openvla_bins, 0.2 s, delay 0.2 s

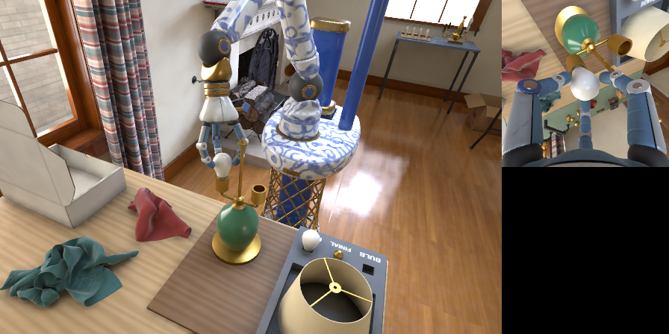R -70 -18 732, 4 97 25, 30 23 -93, 49, tips 0 -33 146, 28 16 147, -28 16 146. Base. Camera 704, 7 -81 -58

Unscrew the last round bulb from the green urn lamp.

128 128 127 131 92 103 52 128 130 127 126 127 128 131 127 127 128 128 128
